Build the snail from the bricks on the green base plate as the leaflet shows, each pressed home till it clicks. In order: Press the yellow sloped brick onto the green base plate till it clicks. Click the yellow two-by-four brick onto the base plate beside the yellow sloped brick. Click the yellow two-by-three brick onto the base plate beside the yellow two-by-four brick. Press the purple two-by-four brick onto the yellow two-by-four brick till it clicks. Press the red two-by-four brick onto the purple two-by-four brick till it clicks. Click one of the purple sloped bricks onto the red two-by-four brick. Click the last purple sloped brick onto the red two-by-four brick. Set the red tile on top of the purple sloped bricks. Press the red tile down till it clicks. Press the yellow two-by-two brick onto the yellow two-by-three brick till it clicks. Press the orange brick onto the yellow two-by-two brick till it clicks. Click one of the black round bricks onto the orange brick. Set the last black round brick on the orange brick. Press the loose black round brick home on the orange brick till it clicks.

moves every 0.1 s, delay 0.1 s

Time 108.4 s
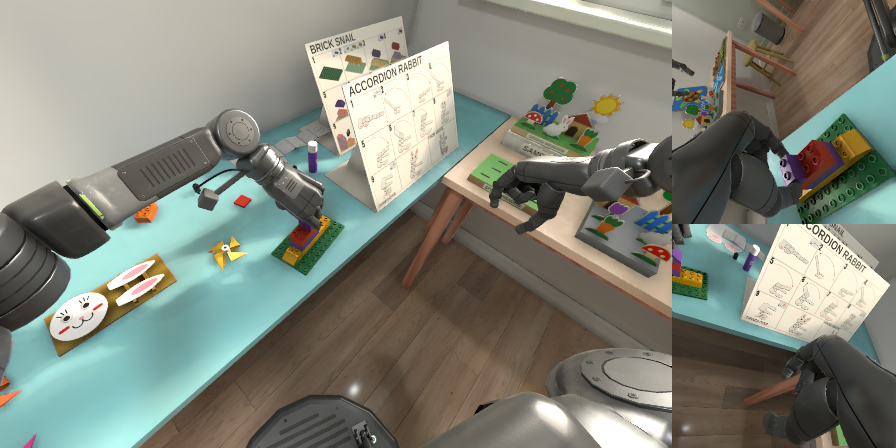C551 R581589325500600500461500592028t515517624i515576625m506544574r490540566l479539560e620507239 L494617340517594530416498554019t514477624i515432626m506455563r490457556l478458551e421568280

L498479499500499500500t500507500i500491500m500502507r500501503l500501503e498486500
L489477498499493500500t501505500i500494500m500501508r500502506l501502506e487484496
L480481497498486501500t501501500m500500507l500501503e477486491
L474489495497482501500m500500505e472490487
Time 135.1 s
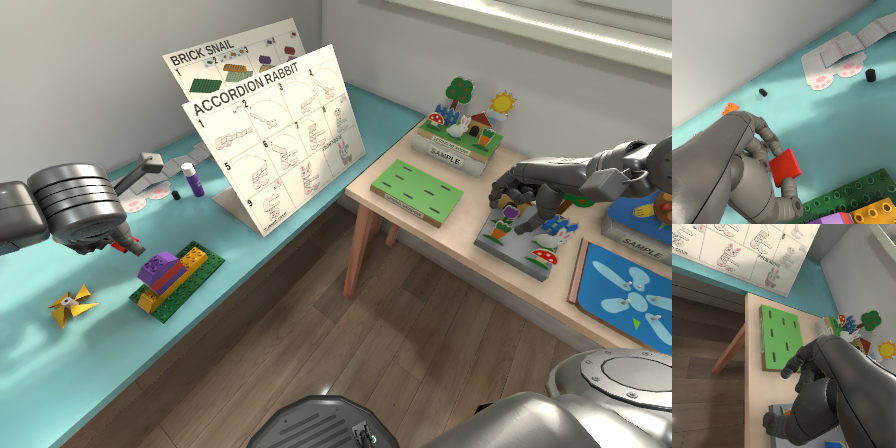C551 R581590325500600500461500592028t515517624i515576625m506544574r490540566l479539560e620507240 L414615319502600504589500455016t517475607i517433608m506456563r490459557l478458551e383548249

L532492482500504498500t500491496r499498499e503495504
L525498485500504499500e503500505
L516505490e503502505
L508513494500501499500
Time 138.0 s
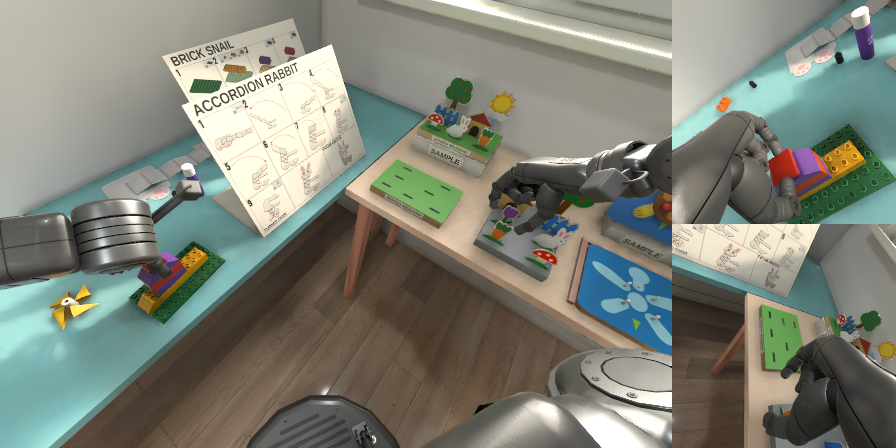C551 R581590325500600500461500592028t515517624i515576625m506544574r490540566l479539560e620507240 L427617311501600504586501448015t516474606i517433608m506455563r490457556l478458551e386548252

L499504499
L499504500
hold
hold
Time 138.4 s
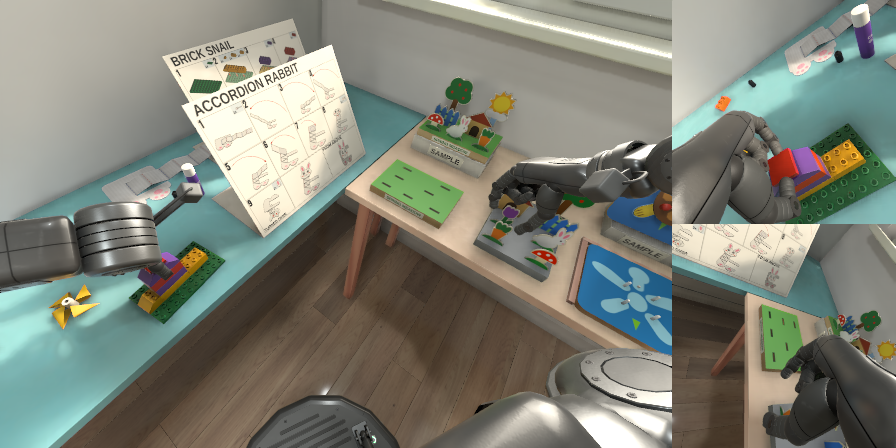C551 R581590325500600500461500592028t515517624i515576625m506544574r490540566l479539560e620508240 L427618312501600504586501448015t516474606i517433607m506455563r490457556l478458551e386549253

hold
L499498499
L499493499500499500500e501493500
L500494500500497500500
L501497500500495500500
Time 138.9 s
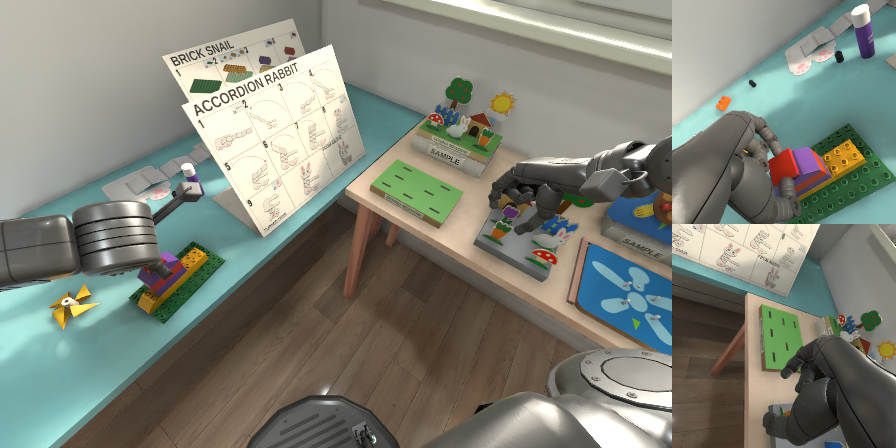C551 R581590325500600500461500592028t515517624i515576625m506544574r490540566l479539560e620507240 L427617311501600504586501449015t516474606i517433608m506455563r490457556l478458551e386548252

L500501500500496500500
L499501500
L499502499
L499503499
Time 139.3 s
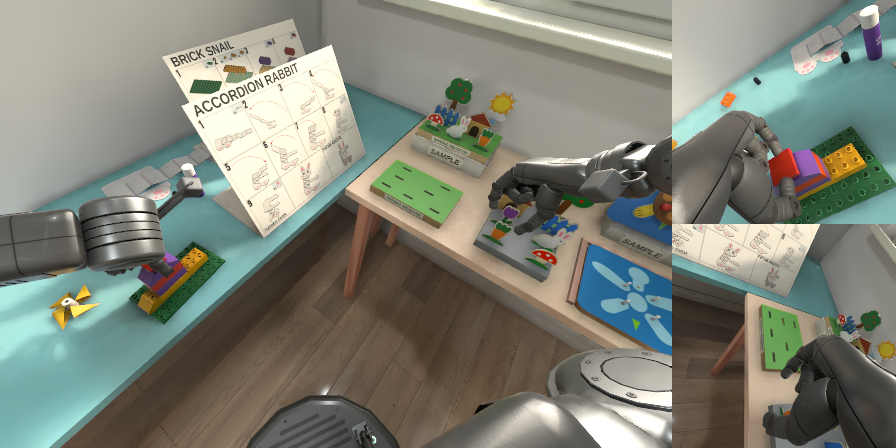C551 R581590326500600500461500592028t515517624i515576625m506544574r490540566l479539560e620507240 L427617312501600504588501453015t516474606i517433608m506455563r490457556l478458551e387548254

L500504499
L499504500
hold
L499502499
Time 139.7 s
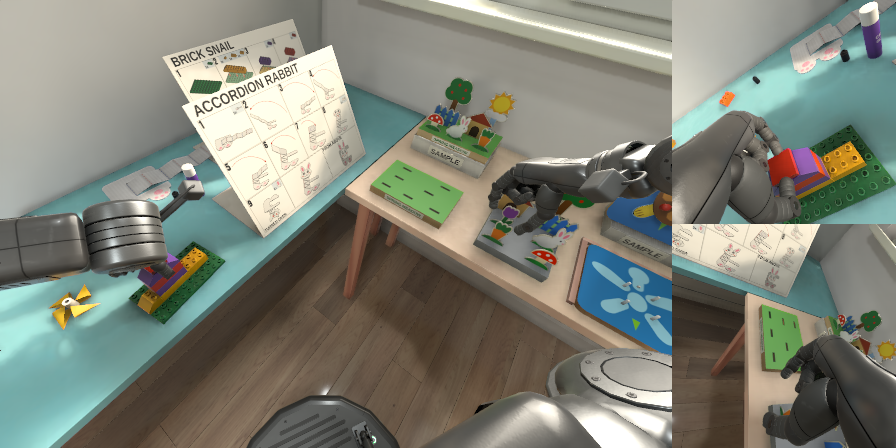C551 R581590326500600500461500592028t515517624i515576625m506544574r490540566l479539560e620507240 L427619312501600504588501453015t516474606i517433608m506455563r490457556l478458551e387549254

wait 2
Lt501496499i501505498
L499501499t500500501i500501500
L499500499t500501500i500499500
L499499500t500502500i500499500
Lt500503500i500498500
L499498500t499503500i499498500
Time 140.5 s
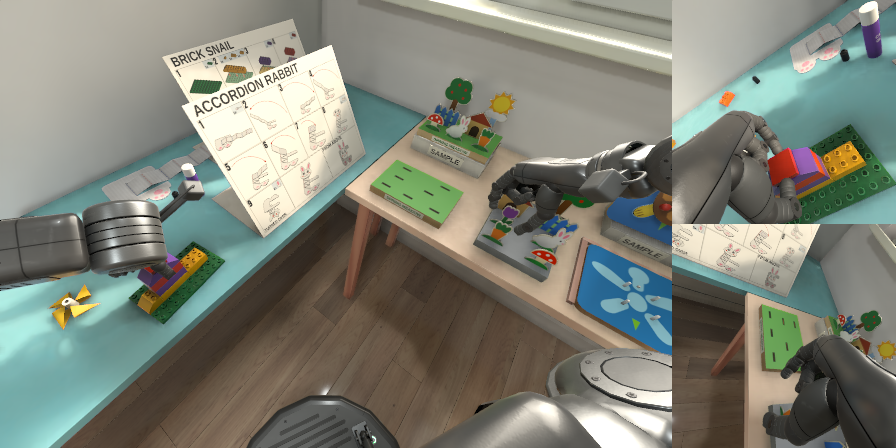C551 R581590326500600500461500592028t515517624i515576625m506544574r490540566l479539560e620507240 L427618312501600504588501453018t516476606i517431608m506455563r490457556l478458551e387549254

L499494499t499509501i499492500m500501504r500502504l501502502
L499487499t499506500i499493500m500502507r500501503l500501503
L499480499499500500500t501504500m500502508r500502507l501502506
L499477500497499500500i500499500m500500506l500500504
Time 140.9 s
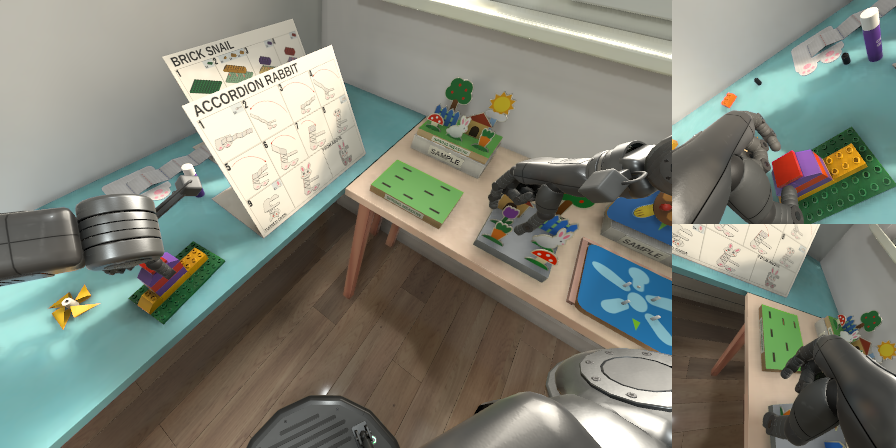C551 R581590326500600500461500592028t515517624i515576625m506544574r490540566l479539560e620507240 L427615312501600504588501453028t515483607i516424608m506457568r490458559l478459553e387548254

L500479500497499500500m500499505r500500504l500501502
L500484500497500501500r500500502l500500502e504488502
L500491499r500500502
hold
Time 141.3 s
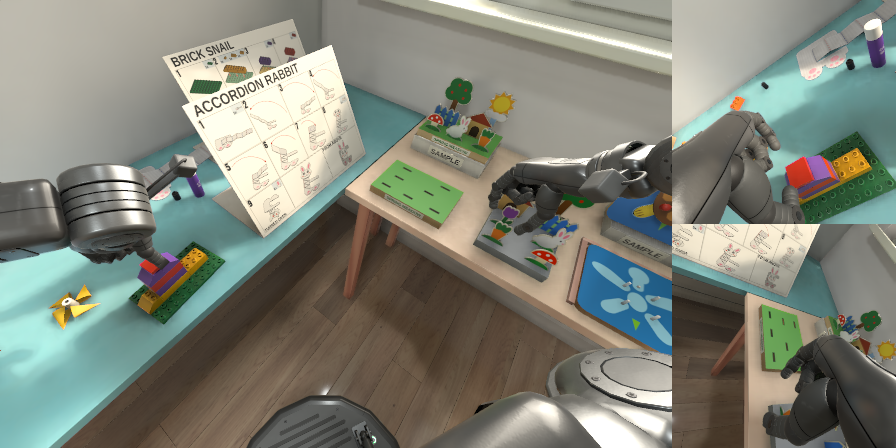C551 R581590326500600500461500592028t515517624i515576625m506544574r490540566l479539560e620507240 L427608312500600500588500453028t516483607i516424608m506456574r490459564l478460557e387544253

Lr500500502l501500501
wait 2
Lt504498501i500497501m500500501l500500501
Lt527484504i500482507m499501515r500502506
Lt546464497i502456504m498472546r499491534l500501513
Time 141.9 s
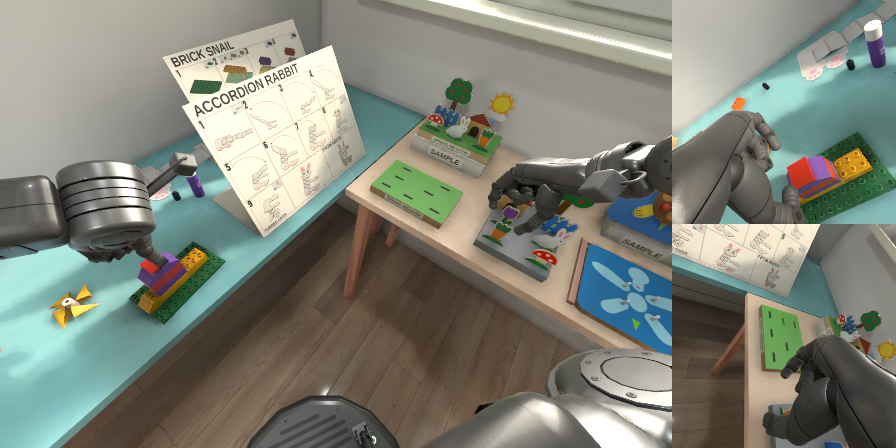C551 R581590326500600500461500592028t515517624i515576625m506544574r490540566l479539560e620507240 L427608311500600500588500453028t517483607i516423608m506456574r490459566l479460559e387543254

Lt548446483i505447495m497419545r494449553l493480540
Lt526437469i508456485m499397516r493405532l483437538
Lt497445468i509477486m500421487r494410503l481421515
Lt487466479i506491492r497442478l484439490
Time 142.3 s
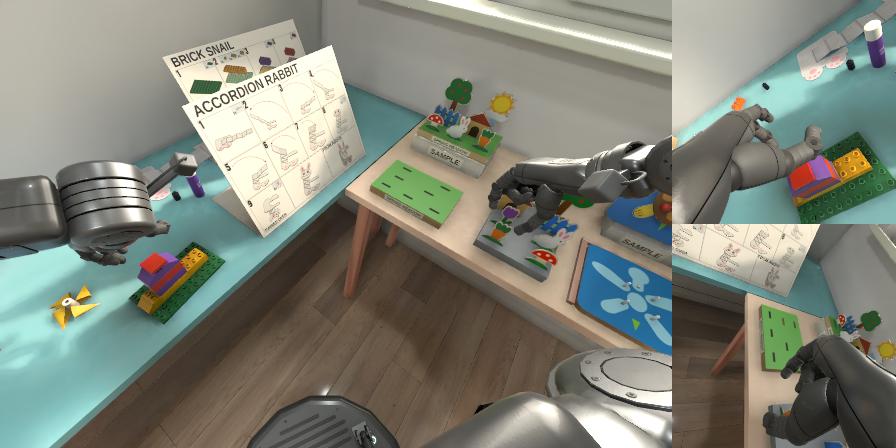C551 R581590326500600500461500592028t515517624i515576625m506544574r490540566l479539560e620507240 L427608311500600500588500453040t572432595i520368607m503386626r486415621l473442599e387543254

Lt494488492i502500501m500493494l494475486
Lt496505504i494522518m500522513r500502501l498496496
Lt492521512i491554528m500569514r502548520l502517509
Lt479535512i492580522m501597481r506591501l512558509
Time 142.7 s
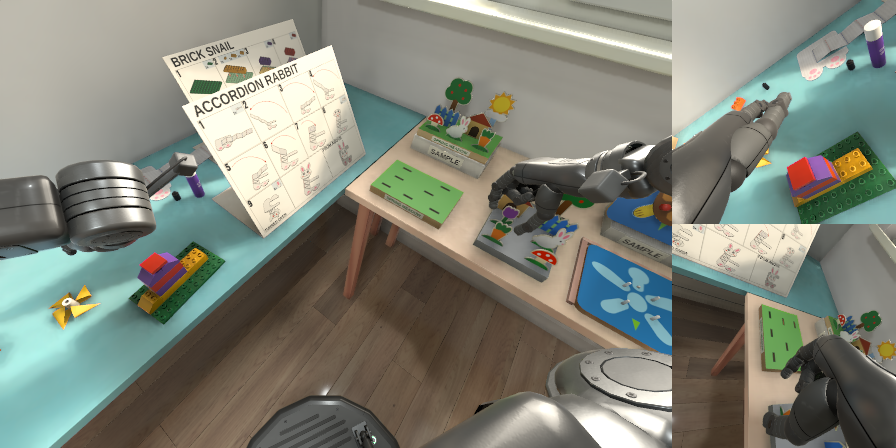C551 R581590326500600500461500592028t515517624i515576625m506544574r490540566l479539560e620507240 L427608311500600500588500453026t563401577i524364605m504357612r483359601l458383590e387543254

Lt468544502i498572507m502577454r507590463l519575480
Lt471536494i500543498m502536454r505554451l515558461
Li501515497r502515466l510523465
Lt490511498i500503499m500501493
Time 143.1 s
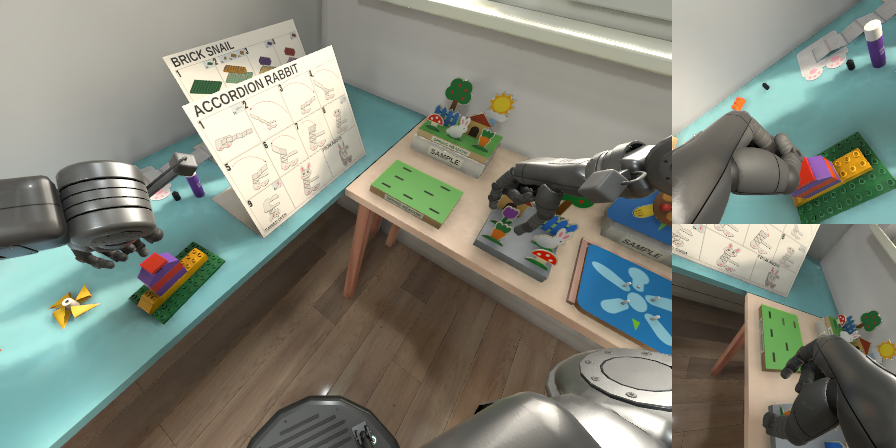C551 R581590326500600500461500592028t515517624i515576625m506544574r490540566l479539560e620507240 L427608311500600500588500453000t532444585i517448626m506456582r489459581l474459578e387543254

Lt496503497r500500494l501500494
L498501500t497502498r500499495
L498506500i500501500m500500499
L498509500500500499500i500501500
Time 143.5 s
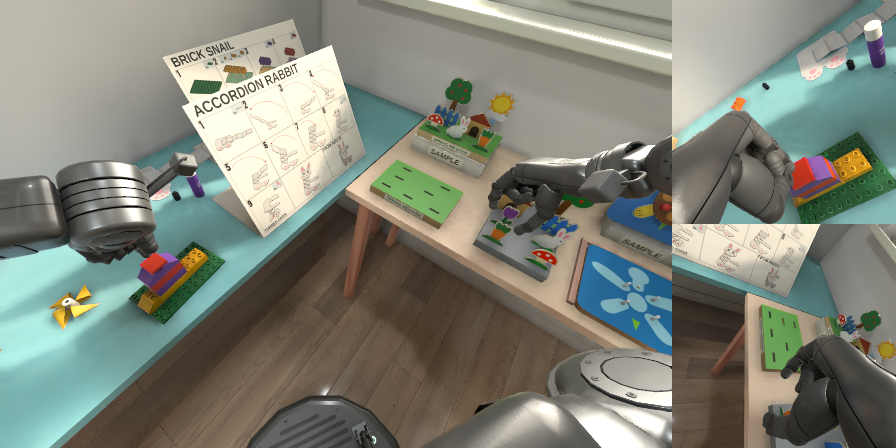C551 R581590326500600500461500592028t515517624i515576625m506544574r490540566l479539560e620507240 L427608311500600500588500453000t522455581i517451625m506457575r490460568l478462561e387543254

L499510499l500500499
L499508499
L499507499
L499506500
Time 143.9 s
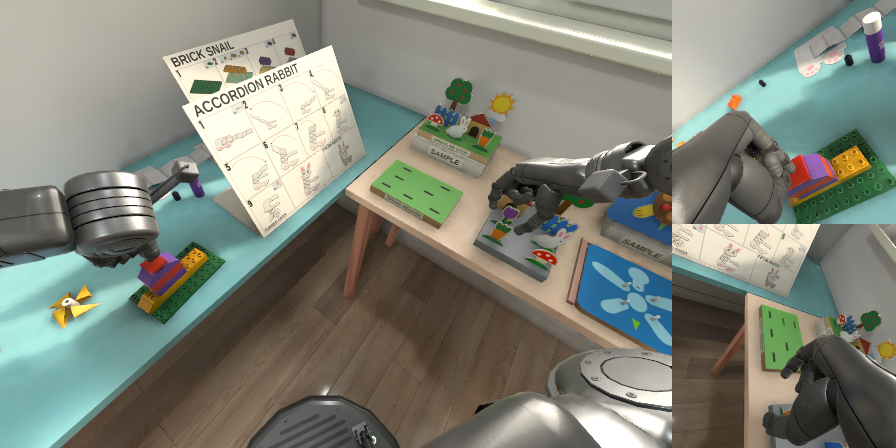C551 R581590326500600500461500592028t515517624i515576625m506544574r490540566l479539560e620507240 L427612311501600500588499453000t521456580i517452625m506456574r490459566l478462560e387545254

L500507499
L500509499
L501510499
L501511499
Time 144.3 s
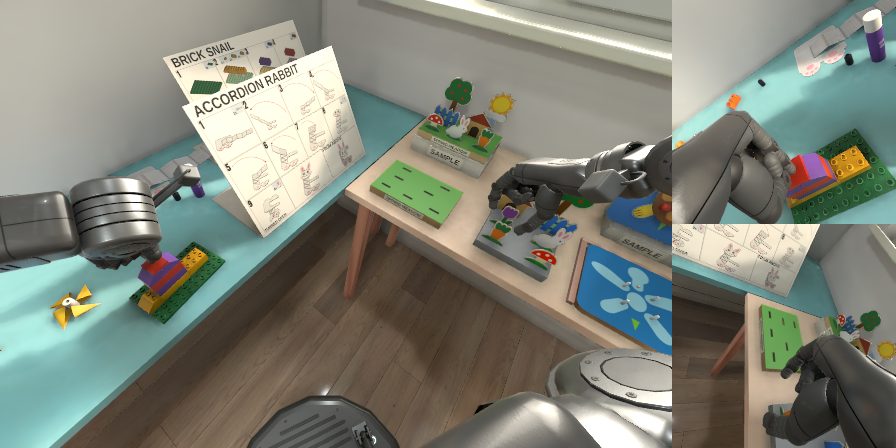C551 R581590326500600500461500592028t515517624i515576625m506544574r490540566l479539560e620507240 L426613312500600501588500453000t521456580i517454624m506456574r490459566l478462559e387546254

Li499497501
L501512499
L501512499498501499500i499496501
L501508499
L500502499
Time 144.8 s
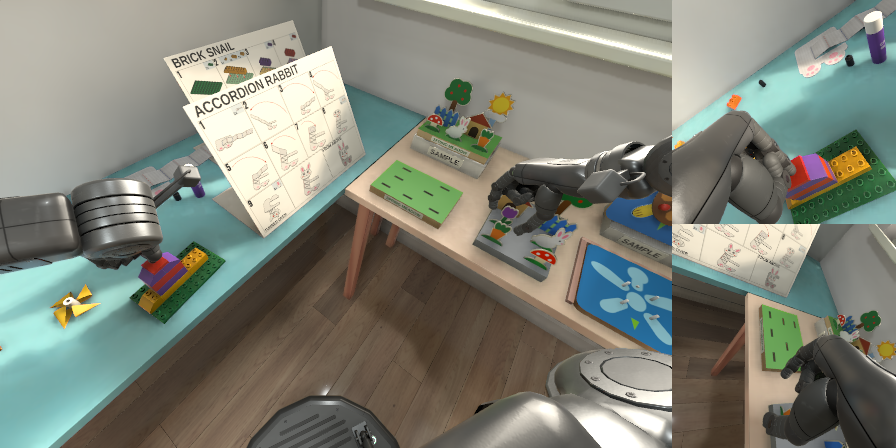C551 R581590326500600500461500592028t515517624i515576625m506544574r490540566l479539560e620508241 L426613312500600502589501454000t521456580i518454624m506456574r490459566l478462559e387547255

L500496499
L499491500
L499487500e500490498
L499484499i500498501
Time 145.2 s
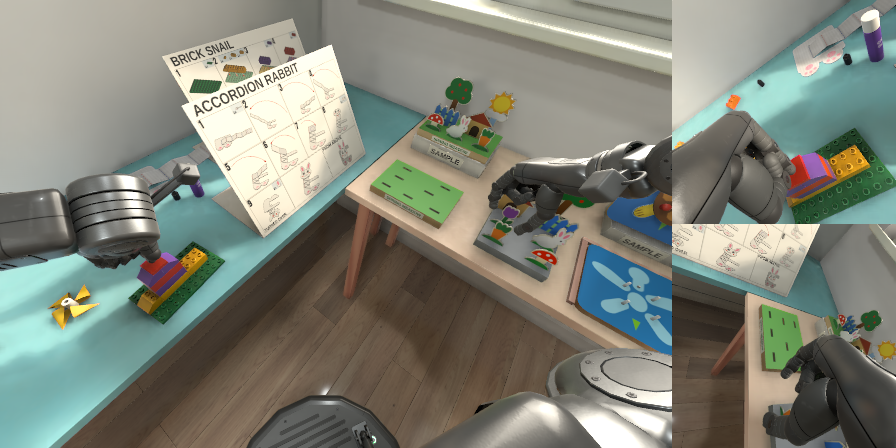C551 R581590325500600500461500592028t515517624i515576625m506544574r490540566l479539560e620507240 L427612311501600500588499453000t521456580i517453624m506456574r490459566l478462559e387546253

L500487499
L499493499
L499498500i499500500
hold
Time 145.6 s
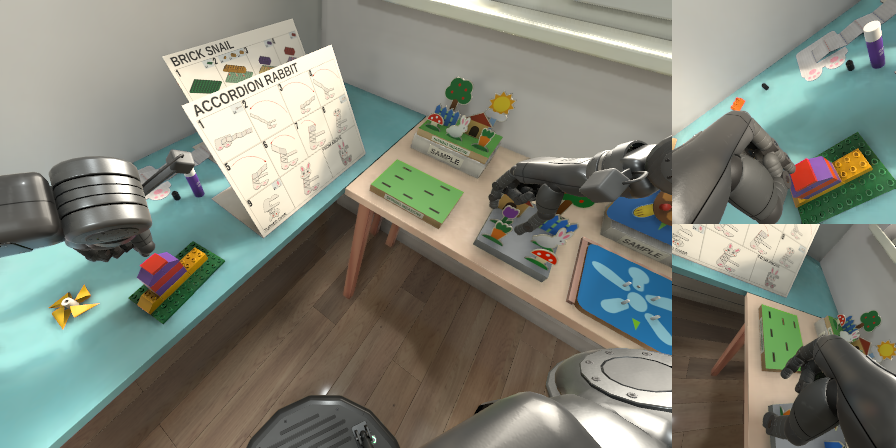C551 R581590325500600500461500592028t515517624i515576625m506544574r490540566l479539560e620508240 L427607311501600500588499453000t521456580i517452625m506456574r490459566l478462559e387542253

Li500501500
Li500499500
Lt500500508i499491502
Lt498508529i497472504
Lt496533543i498455502
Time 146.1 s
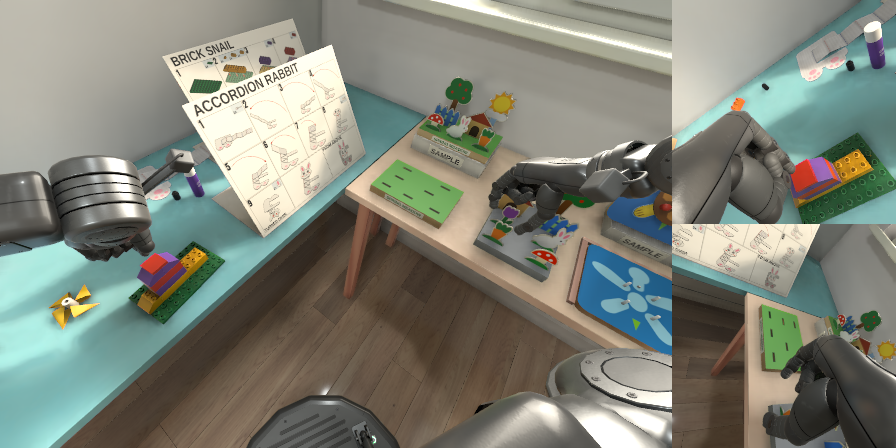C551 R581590325500600500461500592028t515517624i515576625m506544574r490540566l479539560e620507240 L427607312501600500588499453000t521456582i517450625m506456574r490459566l478462559e387542253

Lt495551534i498455498l501500500
Lt497546516i501467495
Lt498529501
Lt500512498i501494498
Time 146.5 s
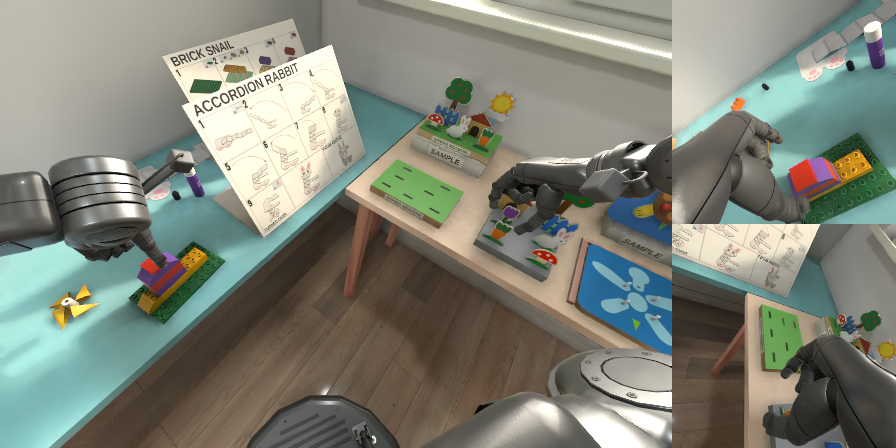C551 R581590325500600500461500592028t515517624i515576625m506544574r490540566l479539560e620507240 L427607312501600500588499453057t516500625i514400625m506456574r490459566l478462559e387542253

Lt500505499l501499500
hold
hold
L490500495500499500500t500497501i500503501
L480501490499498501500t500491501i500508501
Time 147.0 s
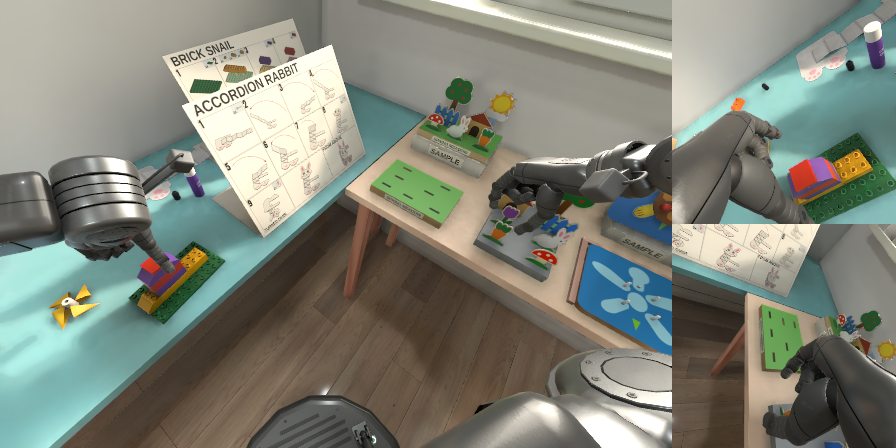C551 R581590325500600500461500592028t515517624i515576625m506544574r490540566l479539560e620507240 L427607312501600500588499453071t515512623i516397625m506456574r490459566l479461559e387542253

L466502485499497501500t499487501i499512500
L456503481499496501500t499488500e480500466
L449504478498494501500t500489500
L448503477498494501500t500488500i500506499
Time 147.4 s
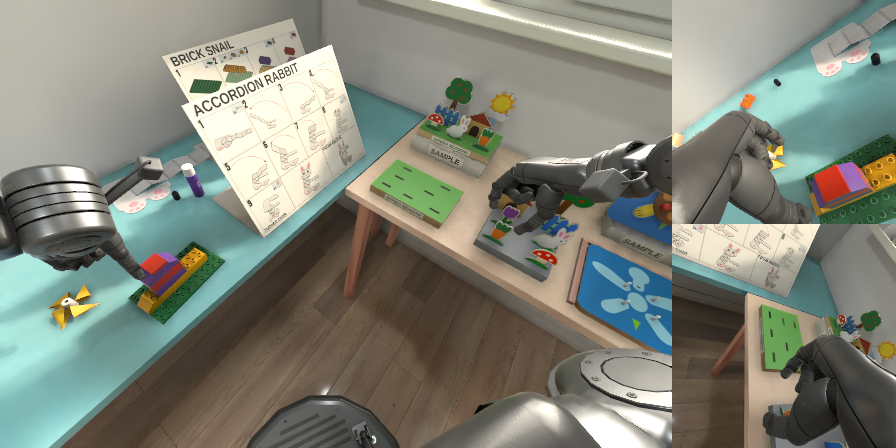C551 R581590325500600500461500592028t515517624i515576625m506544574r490540566l479539560e620507240 L415608306500600498590500456052t515500624i515410626m506456574r490459566l479461559e381543243

L447504476498494501500t500486500i500511500
L447504476498494501500t500498500i500503501
L446504476498494501500t500495500i500507500m500500499r500500499l500500499e488506458
L447504477498495501500t500499500m501500500r500501500l500501500e492504462
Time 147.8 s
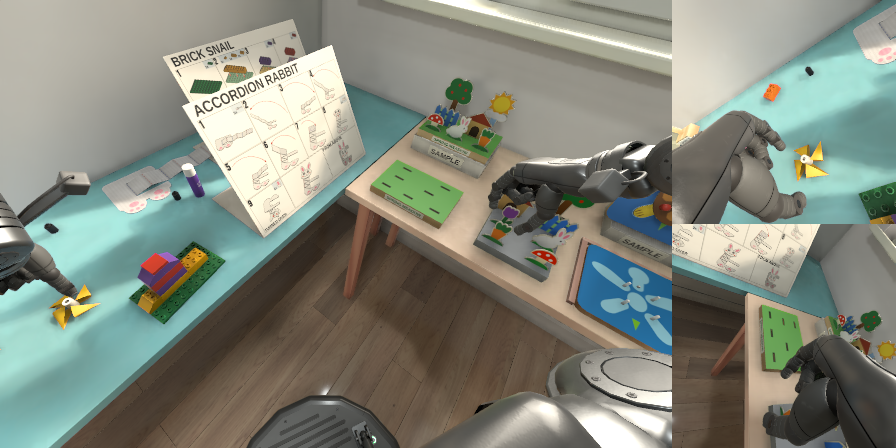C551 R581590326500600500461500592028t515517624i515576625m506544574r490540566l479539560e620508240 L394609297499600496593500464035t515487624i515418625m506456574r490459566l479461559e373546226

L447504477498495501500i500504500e494504463
L447504477498494501500t500497500i500504500m500500501l500500501
L447504477498494501500t500498500
L447504477498494501500t501494499i501508499m500500498r500499498l500499499
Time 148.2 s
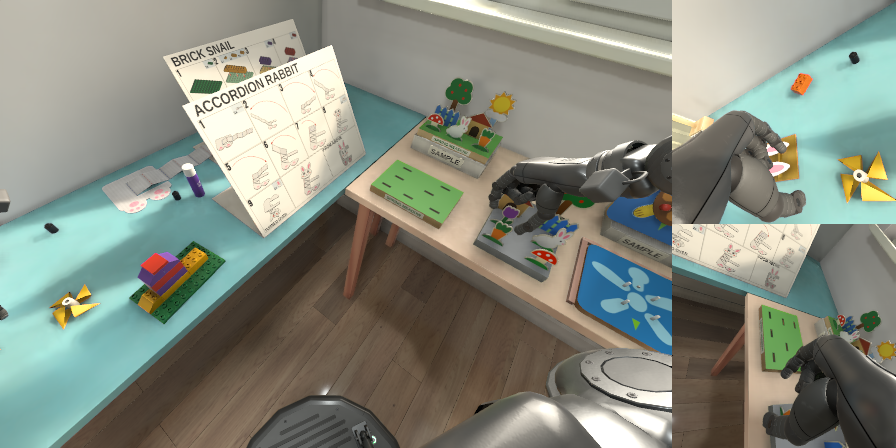C551 R581590326500600500461500592028t515517624i515576625m506544574r490540566l479539560e620507240 L375611289498600493595499470032t515486624i515421625m507456574r490460566l479462559e371548211

L448504478498494501500t501500500i500501500m500500499r500499500l501500500
L447504477498494501500t500499500m500500501
L446504477498494501500m500500501r500500501l500500501
L446504477498494501500e501503485
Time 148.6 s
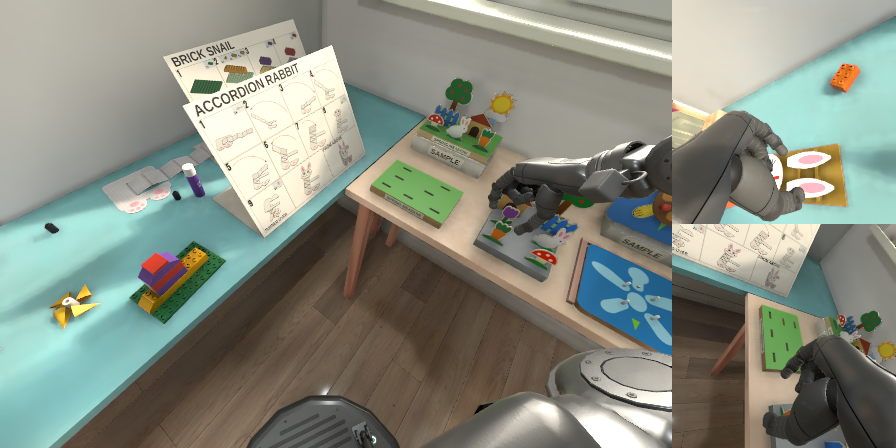C551 R581590326500600500461500592028t515517624i515576625m506544574r490540566l479539560e621508240 L351613279498599490598499479027t516483624i515425625m506457574r490459566l479461560e370551200

L447503478498495501500e501501489
L448503478498495501500e500500495
L448504477498494501500
L448504478498494501500
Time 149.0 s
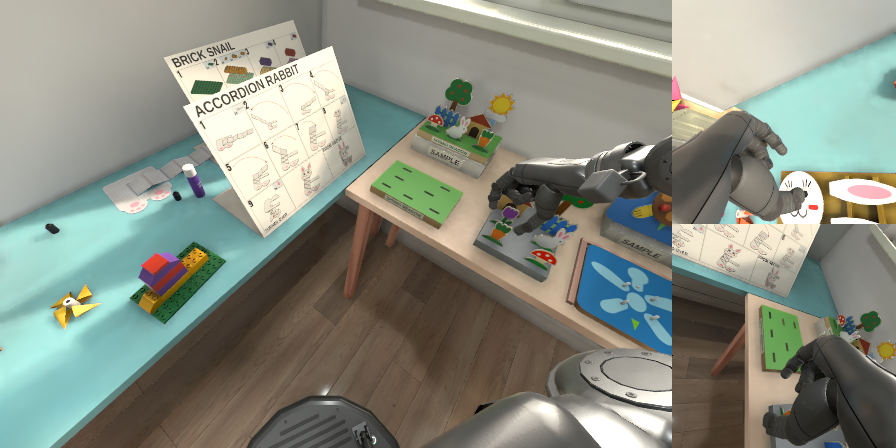C551 R581590326500600500461500592028t515517624i515576625m506544574r490540566l479539560e621508241 L330615269499599486599499487027t515482624i515424625m506456574r490460566l478461560e371552196

L448505478498494501500
L448506478498495501500
L450508479498495501500
L455510482498495501500
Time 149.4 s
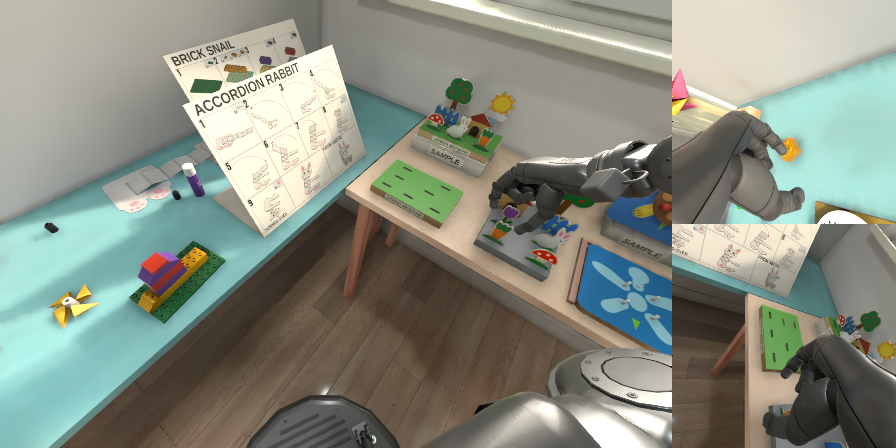C551 R581589326500600500461500592028t515517624i515576625m506544574r490540566l479539560e621508240 L308617259500599483600499495027t515482624i515424625m506457574r490460566l478461560e371553198

L467512486498496501500e499502520
L479512492
L491507497
hold
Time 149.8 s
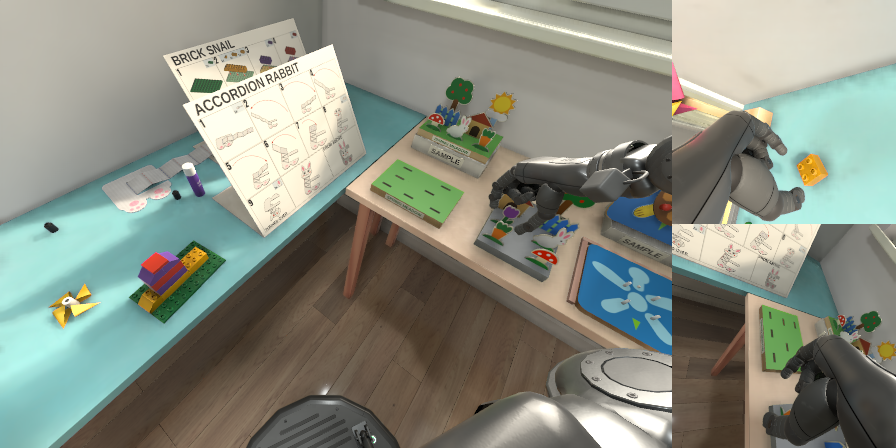C551 R581589325500600500461500592028t515517624i515576625m506544574r490540566l479539560e621508240 L294622253500598481600500500027t515482624i515424625m506457574r490460566l478461560e370554205

L501500501
hold
hold
hold
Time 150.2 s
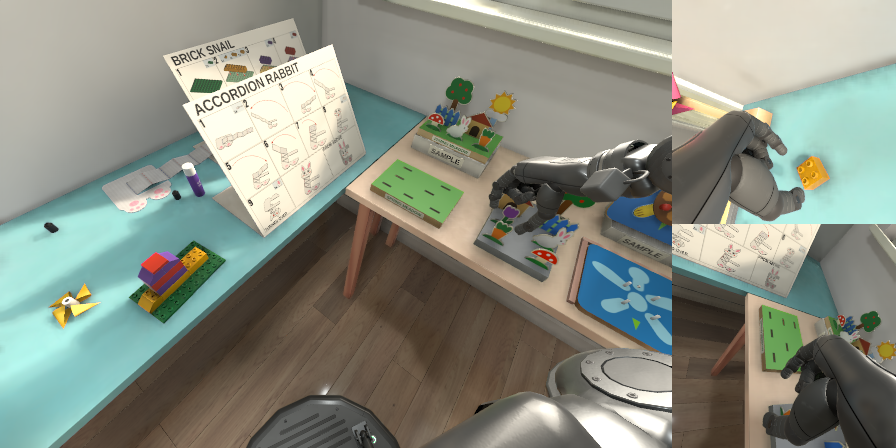C551 R581589325500600500461500592028t515517624i515576625m506544574r490540566l479539560e621508240 L293623253500598481600500500027t515482624i515424625m506457574r490460566l478461560e370555205

hold
L501498501
L501498502
hold
L501499501
hold
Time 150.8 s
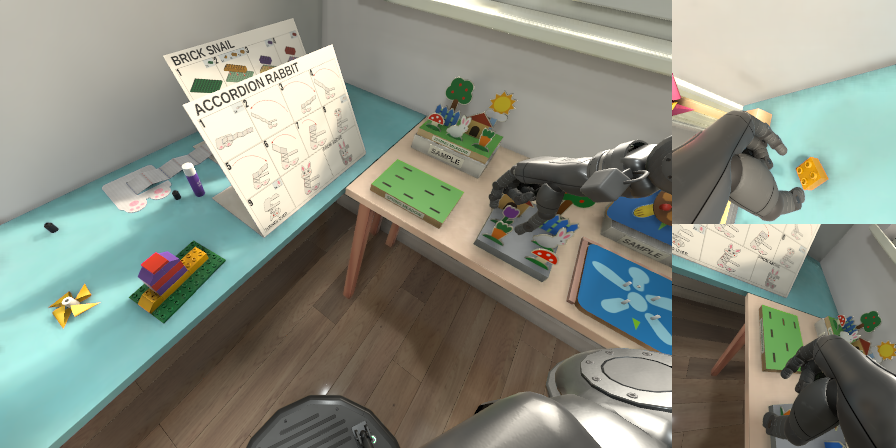C551 R581589325500600500461500592028t515517624i515576625m506544574r490540566l479539560e621508240 L294623253500598481600500500027t515482624i515424625m506457574r490460566l478461560e370555206

hold
L501505500500499500500
L501513500
L500518500
L500519500
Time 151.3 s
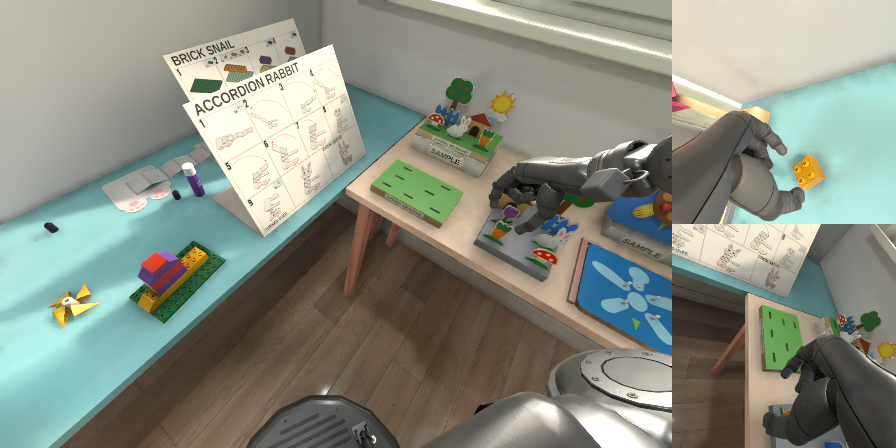C551 R581589325500600500461500592028t515517624i515576625m506544574r490540566l479539560e621508240 L294625253500598481600500501027t515482624i515424625m506457574r490460566l478461560e370555206

L500517500
L501514500
L501508500
hold
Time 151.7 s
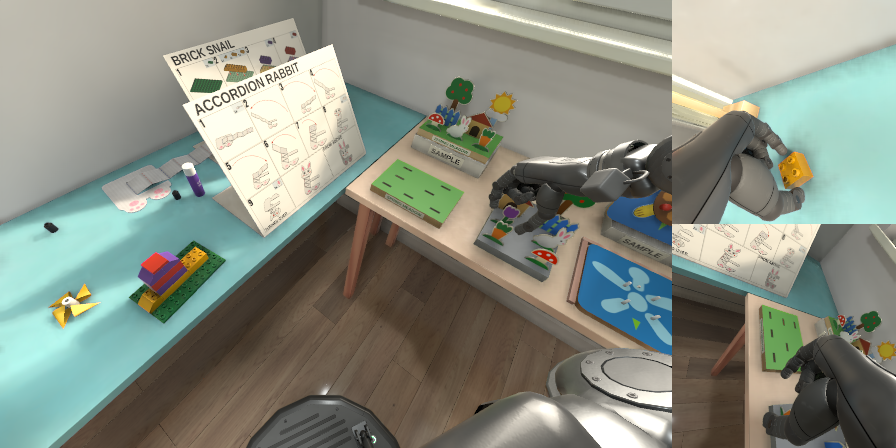C551 R581589325500600500461500592028t515517624i515576625m506544574r490540566l479539560e621508240 L294632253500598481600500501027t515482624i515424625m506457574r490460566l478461560e370558208

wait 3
L500499500
hold
L500499500
hold
hold
Lt500495500i500505500
hold
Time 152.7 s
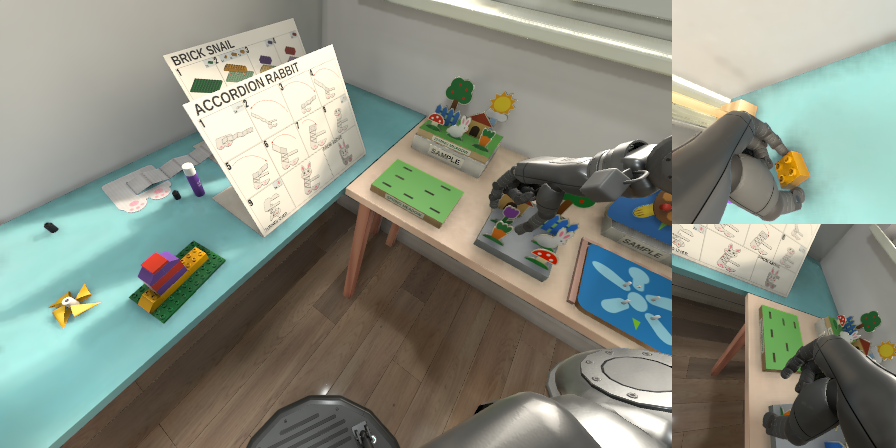C551 R581589325500600500461500592028t515517624i515576625m506544574r490540566l479539560e621508240 L294633253500598481600500501027t515482624i515424625m506457574r490460566l478461560e370559209

Lt500495500i500505500
Lt500496500i500505500
Lt500496500i500505500
Lt500496500i500505500
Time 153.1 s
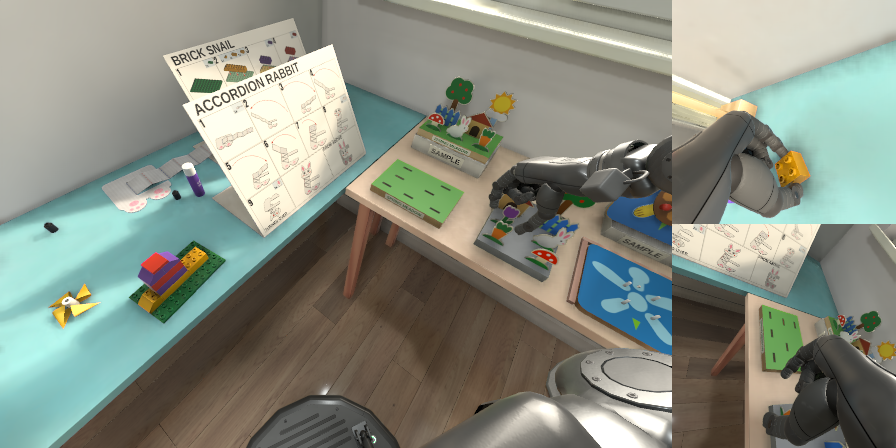C551 R581589325500600500461500592028t515517624i515576625m506544574r490540566l479539560e621508240 L294633253500598481600500501019t515477624i515430625m506457574r490460566l478461560e370559209

Lt499500500i500501500
Lt500494498i501507498m500500499r500500499l500500499
Lt501487497i502513496m500500497r500500497l501500497
Lt502482495i503517495
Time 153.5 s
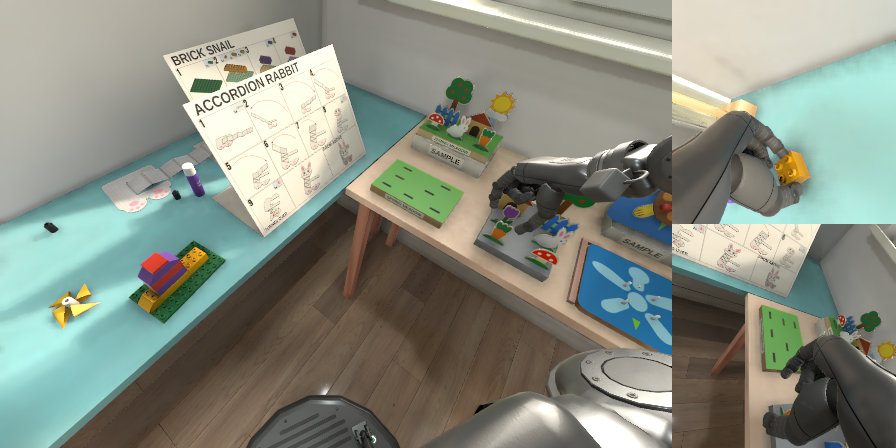C551 R581589325500600500461500592028t515517624i515576625m506544574r490540566l479539560e621508240 L294633253500598481600500501016t515475624i515433625m506457573r490460566l478461560e370559209

L501493500m500500497r500500497
L501484500m500500497r500500497l501500497
L500471500m500500497
L500458500i501516495m500500497r500500497
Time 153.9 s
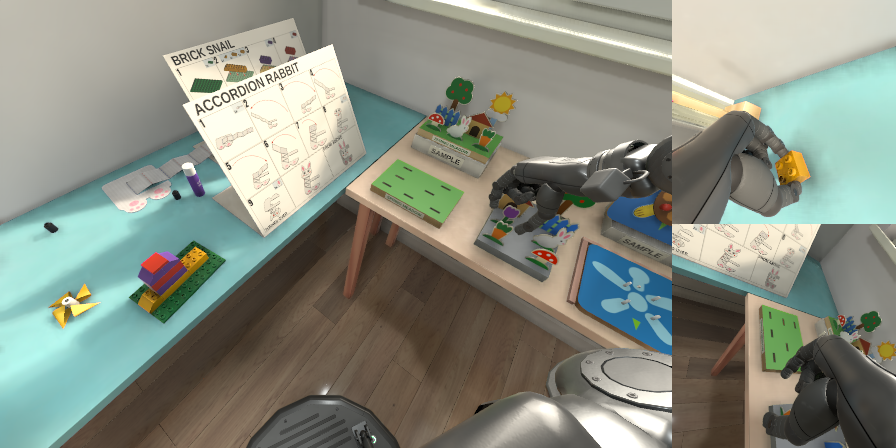C551 R581589325500600500461500592028t515517624i515576625m506544574r490540566l479539560e621508240 L294630253500598481600500501015t515474624i516433625m507456570r490460562l479461556e370558208

L506451503m500500497r500500497l500500498e500482489
L517451509499501500500
L530462516499503500500m500500497r500499497l500500498
L542480521499505500500
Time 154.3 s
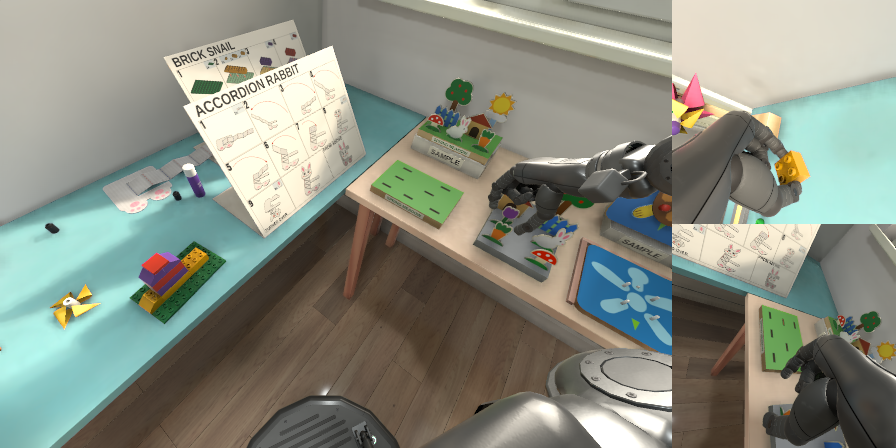C551 R581590326500600500461500592028t515517624i515576625m506544574r490540566l479539560e621507240 L298612255500598481600500500015t515474624i515433625m507456566r491460559l479461554e370552203

L549493525500505500500
L552498527500505499500m500499498r499499499l500499499
L552500527500505499500
L552500527500506499500e499495507
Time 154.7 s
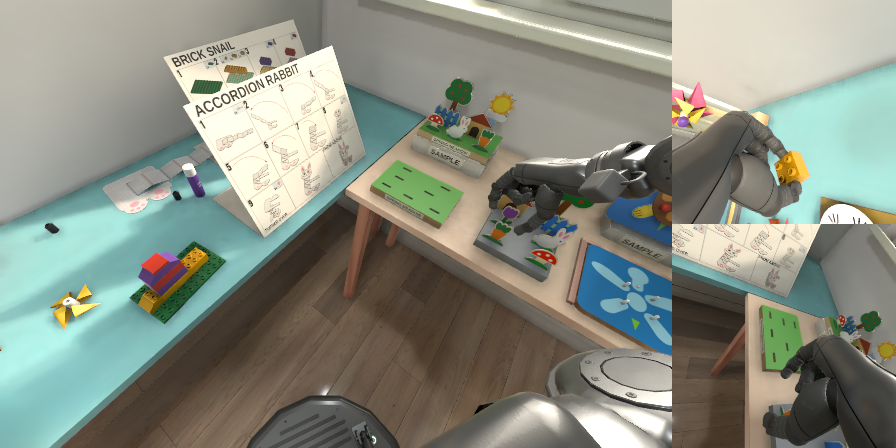C551 R581590326500600500461500592028t515517624i515576625m506544574r490540566l479539560e621507241 L317608265498598481600501493015t515474624i515433625m507456564r490459557l479460552e371551199

L552500527500506499500r500499499l500499499
L552499527500505499500
L552500527500505499500
L552500527500506500500
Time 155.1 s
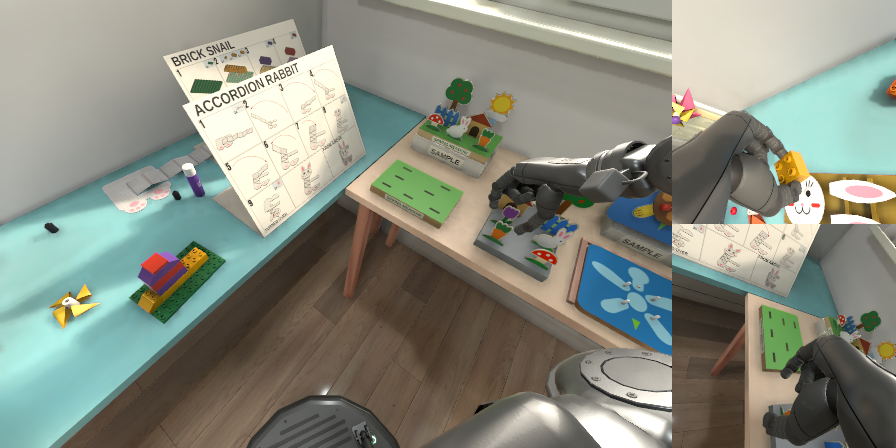C551 R581590326500600500461500592028t515517624i515576625m506544574r490540566l479539560e621507240 L338608276497598481599500485015t515474624i515433625m507455563r490458556l478459551e371549202

L551500526499506500500e501493524
L552500527500506499500e503489530
L552499527500505499500
L551499526500505499500
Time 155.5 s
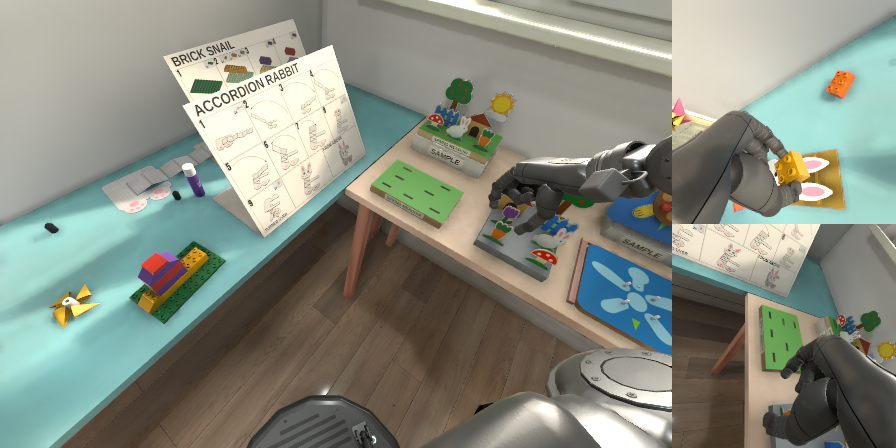C551 R581590326500600500461500592028t515517624i515576625m506544574r490540566l479539560e620508240 L358609286495598481597500477015t515474624i515433625m507455563r490458556l478459551e371547211

L551500526500505500500
L551500526500506500500
L551499527500506499500e512494540
L551499526500506499500e515492541
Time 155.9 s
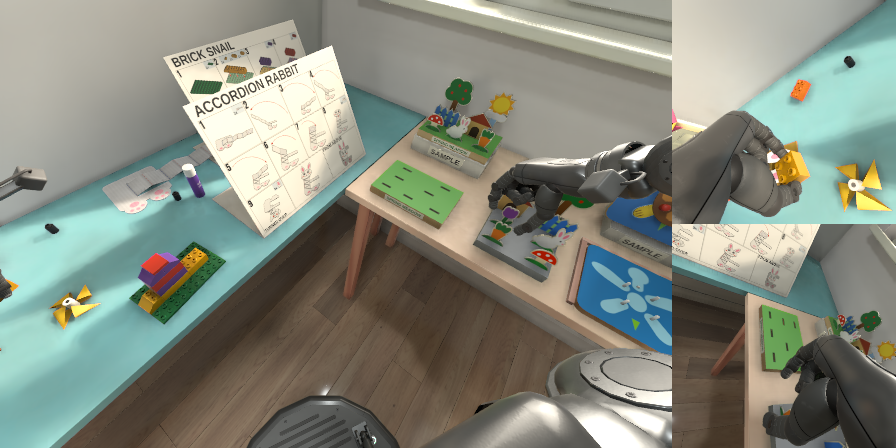C551 R581590326500600500461500592028t515517624i515576625m506544574r490540566l479539560e620507240 L379609297494598482595501470015t515474624i515433625m507455563r490458556l478459551e373545225

L551499526500505500500e518495543
L552499526500505500500e521498544
L550500526500505499500e523499542
L551500526500506499500e526498541
